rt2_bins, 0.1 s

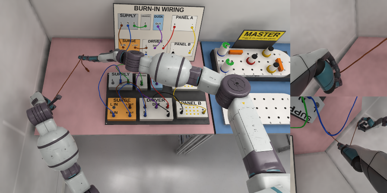R 959 151 276, 99 13 -2, -13 88 -45, 36, tips 72 128 91, 37 177 120, 6 192 123. L 761 479 95, 16 -21 -96, -79 -62 0, 0, tips 24 -48 133, 27 -67 137, 9 -56 78. Base. Camera 216 198 1201, 38 -18 -91, -28 -96 7

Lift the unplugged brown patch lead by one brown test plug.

0 128 128 128 128 128 128 181 128 128 128 128 128 128 127 127 129 127 128 128 128 128 128 254 128 126 127 128 129 127 128 128 128 128 128 128
